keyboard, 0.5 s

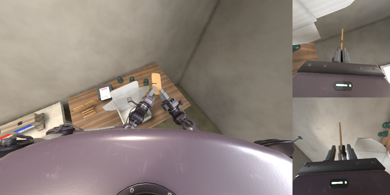R 86 524 317, -60 -39 70, -31 92 25, 36. L 48 508 332, 49 -7 87, 31 -92 -25, 4. Base. Head 0 62. Camera 770, 0 88 47, 100 0 0

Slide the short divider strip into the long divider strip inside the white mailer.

R> x33 L> x4
